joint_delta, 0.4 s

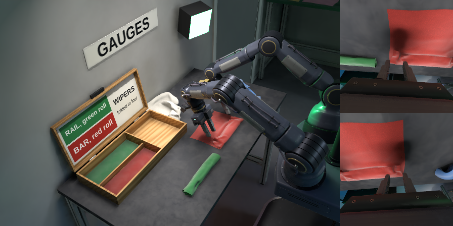R joints -16 62 -16 66 -1 83 10, 497 -127 64, -47 1 -88, -1 -100 0, 34. L joints -11 65 3 62 -14 86 23, 499 71 64, -47 0 -88, -1 -100 0, 34. Torso joints 492. Base. Camera -31 1070 1068, 48 -63 -62, -82 -56 -7

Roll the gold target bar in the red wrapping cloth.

R498468520544475459423503 L499469518551475457434503 B500500500
